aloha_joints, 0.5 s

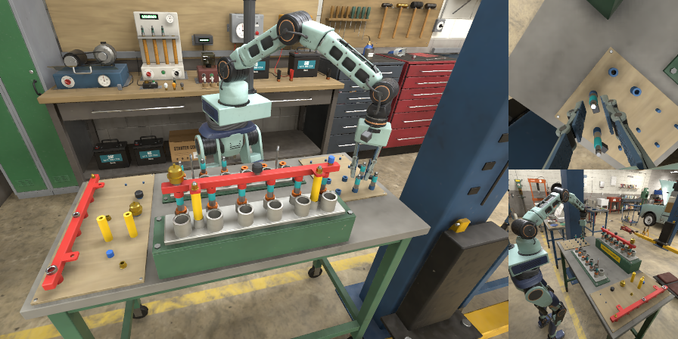R joints -13 55 9 64 -9 61 73, 637 191 83, 0 -1 -100, -77 -64 0, 32. Torso joints 420. Base. Camera 1110 -516 567, -73 43 -54, 49 87 3
[-0.226, 0.967, 0.155, 1.121, -0.153, 1.066, 1.266, 0.23, 0.420, 0.000, 0.000, 0.000]

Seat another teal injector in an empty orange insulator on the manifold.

[-0.227, 1.005, 0.150, 1.130, -0.156, 1.019, 1.256, 0.23, 0.420, 0.000, 0.000, 0.000]
